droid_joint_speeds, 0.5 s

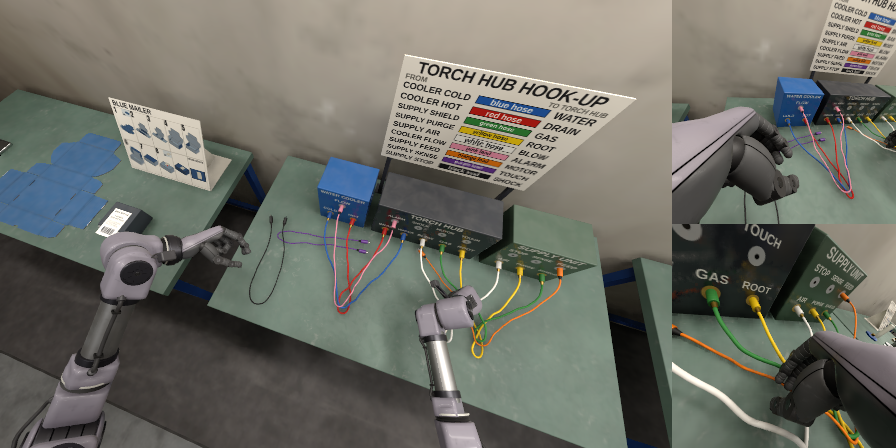R joints -14 4 97 -32 -67 79, 359 -385 36, 7 2 -100, 39 -92 1, 17, tips 15 31 124, 22 63 125, 5 63 125, -11 40 66, -27 38 59. L joints 0 42 123 76 -74 28, 420 242 279, -29 -63 -72, -95 27 14, 22, tips 15 -28 124, 22 -66 126, 5 -66 125, -11 -40 66, -27 -38 59. Torso joints 632. Base. Head 0 64. Camera 222 0 874, 44 0 -90, 0 -100 0

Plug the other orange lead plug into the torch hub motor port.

[0.06, 0.10, -0.16, 0.06, 0.08, 0.06, 0.82, 0.000, 0.000, 0.000, 0.000, 0.000, 0.000, 0.000, 0.000, 0.000, 0.000, 0.000, 0.000, 0.000, 0.000, 0.000, 0.00, 0.00, 0.00, 0.00, 0.00, 0.00, 0.77, 0.000, 0.000, 0.000, 0.000, 0.000, 0.000, 0.000, 0.000, 0.000, 0.000, 0.000, 0.000, 0.000, 0.000, 0.000, 0.000, 0.000, 0.000, 0.000, 0.00, 0.00]
